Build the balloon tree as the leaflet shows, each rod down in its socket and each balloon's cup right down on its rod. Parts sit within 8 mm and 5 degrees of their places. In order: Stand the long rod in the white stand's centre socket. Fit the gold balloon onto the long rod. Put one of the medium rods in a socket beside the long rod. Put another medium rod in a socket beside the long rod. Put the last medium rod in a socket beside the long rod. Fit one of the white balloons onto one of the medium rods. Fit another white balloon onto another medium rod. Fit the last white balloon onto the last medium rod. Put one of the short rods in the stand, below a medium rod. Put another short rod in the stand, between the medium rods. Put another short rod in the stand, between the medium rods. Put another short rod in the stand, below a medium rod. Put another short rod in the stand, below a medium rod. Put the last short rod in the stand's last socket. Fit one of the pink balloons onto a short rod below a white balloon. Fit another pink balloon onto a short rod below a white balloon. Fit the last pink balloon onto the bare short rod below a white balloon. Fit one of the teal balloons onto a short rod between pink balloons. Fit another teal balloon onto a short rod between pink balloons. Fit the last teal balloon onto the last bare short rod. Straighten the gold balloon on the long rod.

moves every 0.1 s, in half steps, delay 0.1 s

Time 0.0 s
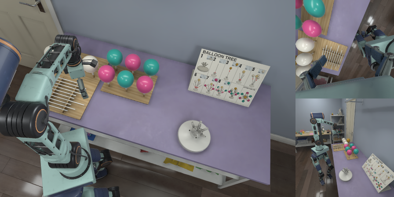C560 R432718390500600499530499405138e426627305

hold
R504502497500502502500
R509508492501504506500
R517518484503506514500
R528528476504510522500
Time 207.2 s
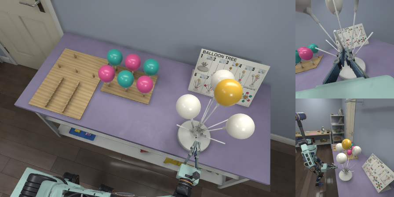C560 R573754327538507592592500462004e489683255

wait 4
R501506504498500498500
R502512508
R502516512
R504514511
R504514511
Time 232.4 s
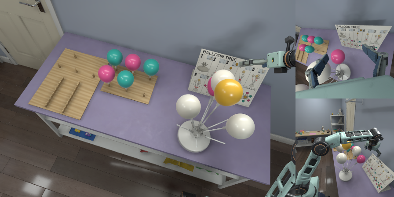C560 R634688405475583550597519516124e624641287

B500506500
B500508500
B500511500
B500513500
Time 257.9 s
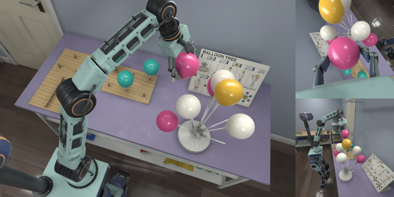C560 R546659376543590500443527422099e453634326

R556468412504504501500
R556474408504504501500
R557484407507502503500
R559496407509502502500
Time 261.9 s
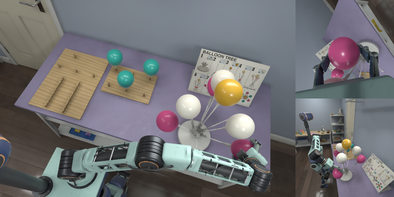C560 R618727313531579553439559448099e510666294

R487522517
R489522514
R492516510498500500500
R495508507
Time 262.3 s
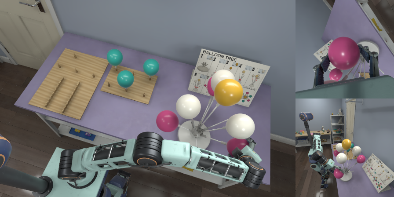C560 R615731316532579553439559448099e508663296

hold
hold
R498506502500500502522
hold
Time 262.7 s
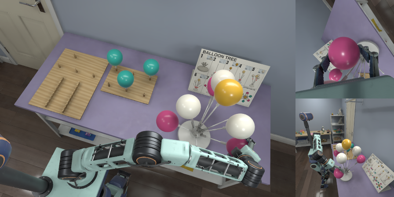C560 R615731317532579552439559447099e507663297

hold
hold
hold
R500500500
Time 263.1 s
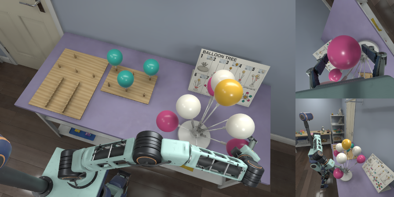C560 R615732317531579552439559447121e508663297

R500498500
R497488493
R491476485
R485466476
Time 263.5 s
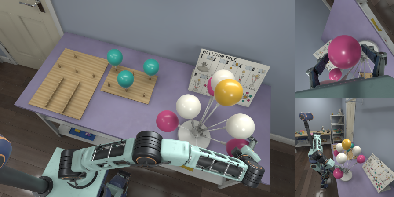C560 R615730316531579552439559447121e507662297

R483460473
R482454469
R479450467500500500500
R472438461
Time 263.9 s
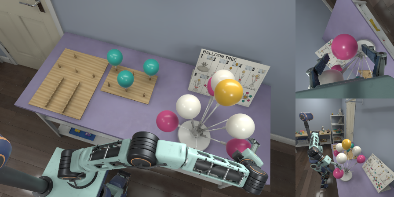C560 R611721310532579552439559448121e504658295

R463426456
R457414455498500500500
R450412461494500501500
R442412473492498502500
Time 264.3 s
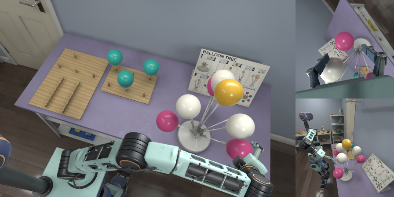C560 R602704301532580551439559447121e497651291

R434416486493498503500
R425422504489498504500
R419430524485498505500
R417444547483498505500
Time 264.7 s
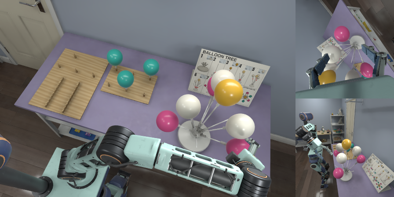C560 R587686299530584545438554443121e485641293

R420460562483498505500
R425474576483496505500
R428484583482496503500
R431492587482496503500
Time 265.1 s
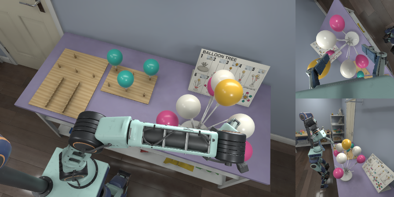C560 R570678313528590535438544435121e467633299

R434498588482494503500
R438502591484494503500
R441506593484494503497
R443510593486494503500
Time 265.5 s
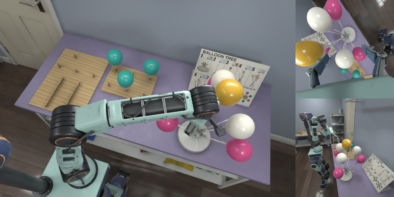C560 R556678333525594524440534428121e454629302

R443514595486494503500
R445518594486494501500
R444522592488494500500
R444526592487494498500
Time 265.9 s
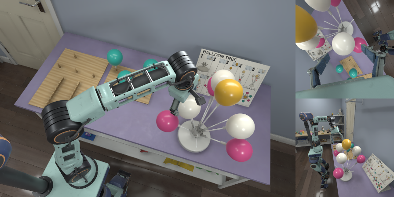C560 R544681353524596514443526422118e450628304

R446530590487494498500
R444534590487494498500
R445538586487494498500
R445540584489494498500
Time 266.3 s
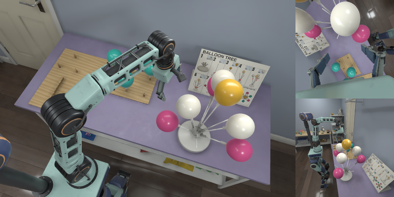C560 R532688373525597505446518418118e449629310

R445544582489496496500
R443550582489496494500
R442554578489494494500
R441556573489494496500
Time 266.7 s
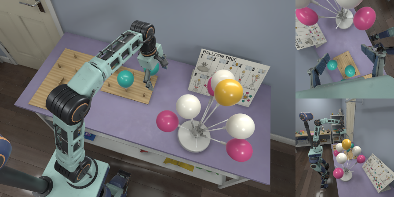C560 R520698391529596497450512414118e450631319

R440558571489496494500
R440562567491496494500
R437564565491496494500
R436566561490496492500
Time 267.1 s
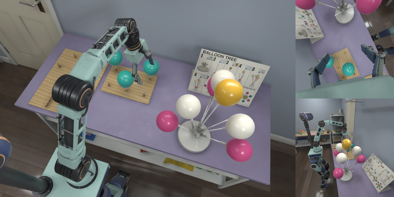C560 R507711407533594490453507412118e450635331

R438568561490496492500
R440568556492494491500
R437570555492494489500
R435570555492496489500
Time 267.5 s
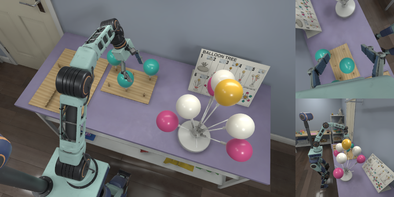C560 R494726420540590484456503410118e447642345

R435574555492496489500
R435574553492494491500
R438570549494494491500
R443562542496496491500
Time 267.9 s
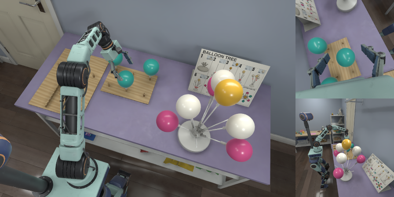C560 R479742431548585479460500409118e440654360

R453550533497496493500
R466534525497496494500
R481522516
R491510506
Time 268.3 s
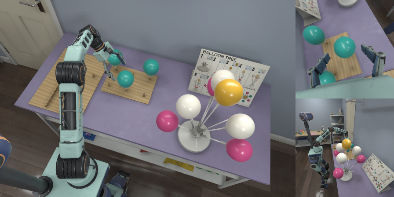C560 R471751438553582478462500408118e434665370

R498502500
hold
R500500500500500500500
hold
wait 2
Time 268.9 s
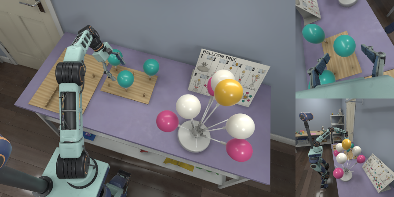C560 R469752439553582478462500408118e433666370

R510514498
R521530494
R533548490500498498500
R536556487
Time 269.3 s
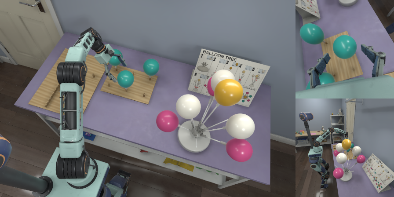C560 R473757438553582478462500407118e434667371

R534552487
R528542488
R517524493
R507510497
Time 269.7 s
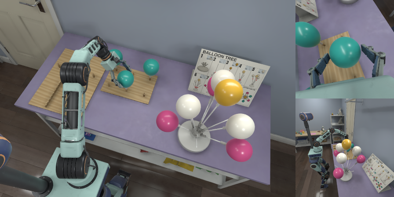C560 R479767435554581478463500407118e436669372

hold
R500502500
R498500500500500500475
hold
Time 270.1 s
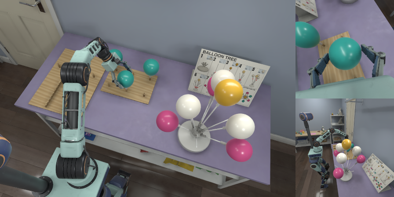C560 R480768435554581479463500407118e436669372

hold
R500500500
hold
hold
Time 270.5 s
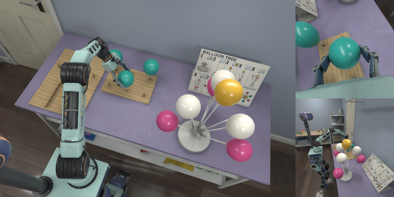C560 R480768435554581479463500407099e436669372

R500500500
R500490500
R500476500500500500494
R500462500
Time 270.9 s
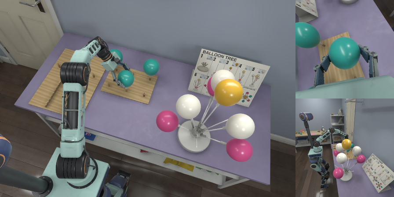C560 R480766435554581478463500407097e436669372

R504452497498500500500
R520444488493500497500e514482487
R543442479491498494500
R563446469486496490500
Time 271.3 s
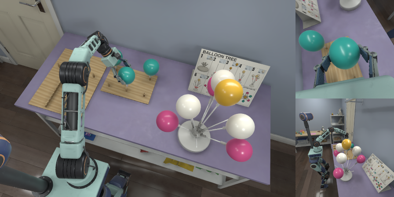C560 R482755433555580477463498407096e438665369

R578448461481496487500
R583454457479496486500
R588456459481496485500
R588458459481496485500
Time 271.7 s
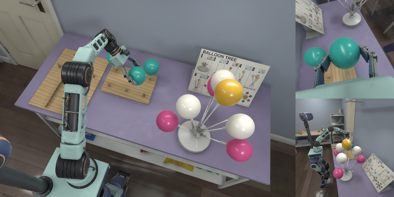C560 R499744425562571468466488407096e441661367

R587458457479496486500
R587460457479496484500
R588462459480496483500
R586462461481494485500
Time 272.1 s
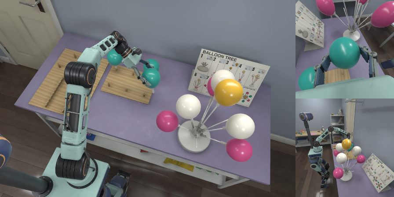C560 R518735415570559460467478408096e445660365

R588462461479494486500e526500495
R588462461479496484500
R586464461480496483500
R575470467483496487500
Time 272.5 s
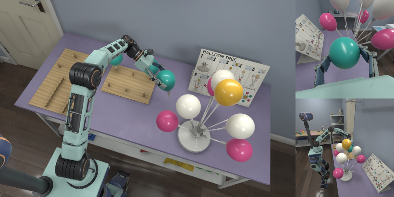C560 R538727406578544455467467411096e449660364

R558476473486496490500
R539482482490498492500
R521490492495498495500
R509496496
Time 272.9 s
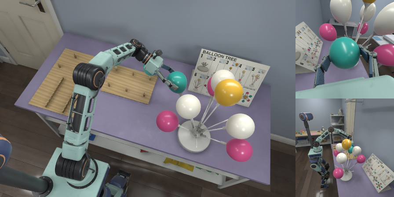C560 R549722401581535453466462414096e452661364

hold
hold
hold
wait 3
R506502497
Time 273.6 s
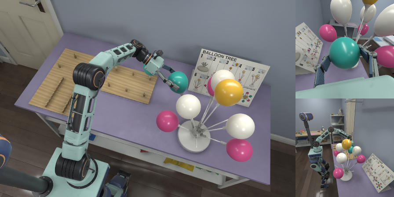C560 R550722401582534453467461414096e453661364

R509504492502500500500
R510506490
R508508490
R508514490
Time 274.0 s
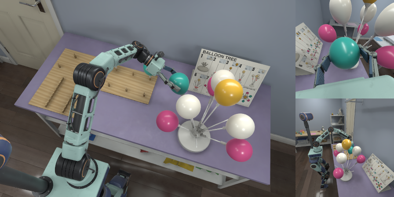C560 R552723399582534453467462414096e453661364

R508516490500502500500
R505512495
hold
hold
